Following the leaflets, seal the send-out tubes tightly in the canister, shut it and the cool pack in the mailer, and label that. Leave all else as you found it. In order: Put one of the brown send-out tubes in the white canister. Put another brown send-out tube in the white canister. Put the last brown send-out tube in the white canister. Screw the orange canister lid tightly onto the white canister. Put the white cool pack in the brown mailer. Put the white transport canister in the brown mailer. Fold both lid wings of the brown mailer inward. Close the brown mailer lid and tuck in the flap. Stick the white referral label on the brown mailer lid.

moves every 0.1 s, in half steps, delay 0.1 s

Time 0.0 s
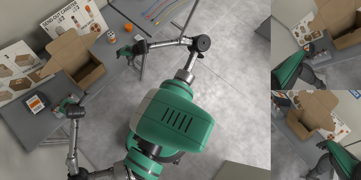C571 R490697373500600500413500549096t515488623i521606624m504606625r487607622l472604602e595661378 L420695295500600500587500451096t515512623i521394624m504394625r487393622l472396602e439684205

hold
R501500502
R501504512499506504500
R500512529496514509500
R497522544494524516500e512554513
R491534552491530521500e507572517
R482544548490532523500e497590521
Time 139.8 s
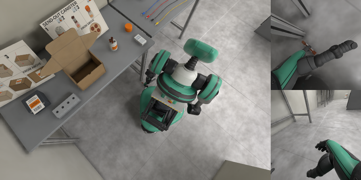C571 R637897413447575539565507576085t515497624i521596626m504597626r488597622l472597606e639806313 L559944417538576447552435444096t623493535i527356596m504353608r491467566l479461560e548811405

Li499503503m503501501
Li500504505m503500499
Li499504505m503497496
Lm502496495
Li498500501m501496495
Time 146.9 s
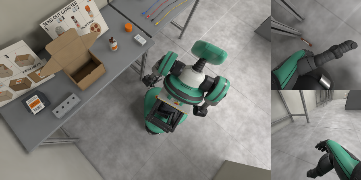C571 R651897409447575539565507576085t515497624i521596626m504597626r488597622l472597606e653806309 L577926410534576445549436441078t623493535i524431621m504370619r491467565l479461560e539805382

Li498512495
Li498512494
Li498511494
Li499511493
Li499510492
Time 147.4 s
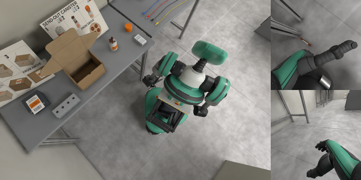C571 R651897409447575539565507576085t515497624i521596626m504597626r488597622l472597606e653806309 L577927409534576445549436441067t623493535i521452612m504370619r491467565l479461560e539805382

Li499509492
Li499509491
Li499508491
Li499507491
L502498508501488498500i499504493
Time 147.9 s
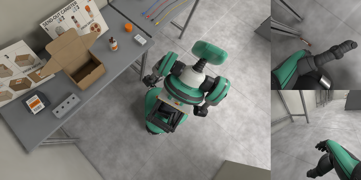C571 R651897409447575539565507576085t515497624i521596626m504597626r488597622l472597606e653806309 L577927409534576445549435441060t623493535i520466600m504370619r491467565l479461560e539805382

L507494517502474493500i500502494
L510492522504464491500i500501495
L511492524506462490500i500501495
L511492524506460490500i500500496
L510492522504460493500i500500496
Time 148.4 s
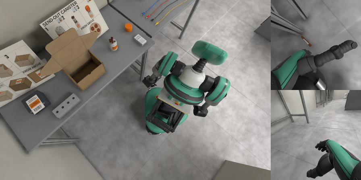C571 R651897409447575539565507576085t515497624i521596626m504597626r488597622l472597606e653806309 L579925414551575458558434452058t623493535i519470588m504370619r491467565l479461560e540805379

L508494521504460493500i500499496e502498491
L505496519504462491500i500499496e493498498
L497498519504462491500i500499496e494498500
L494500516502460493500i500499496e497498497
L492500515500460494500i500499496e498498499
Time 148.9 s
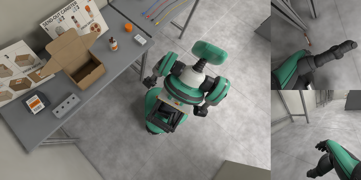C571 R651897409447575539565507576085t515497624i521596626m504597626r488597622l472597606e653806309 L581924420567571480566430471058t623493535i519469582m504370619r491467565l479461560e540804377

L489504513500462494500i500499496e499500498
L487506512500462494500i500499496e498500499
L484506510500462494500i500499496e496500501
L480506512500460494500i500498497e498500501
L482506511498460494500i500498497
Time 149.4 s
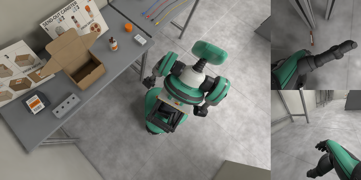C571 R651897409447575539565507576085t515497624i521596626m504597626r488597622l472597606e653806309 L578925425574567505568427494059t623493535i519467575m504370619r491467565l479461560e539804377

L482506509498460494500i501498497
L484506510498462494500i501498497e502502501
L482508511500462494500i501498497e496500507
L483508513500462494500e496500509
L482506511498460494500e504502501
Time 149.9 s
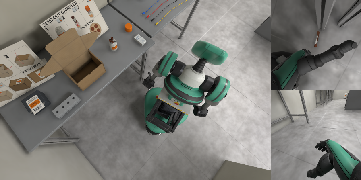C571 R651897409447575539565507576085t515497624i521596626m504597626r488597622l472597606e653806309 L574927428571563529561423517061t623493535i520464570m504370619r491467565l479461560e540804377

L484506510498460494500
L486506510500460494500
L485506512500462494500
L485506512498462494500
L485506512498462494500
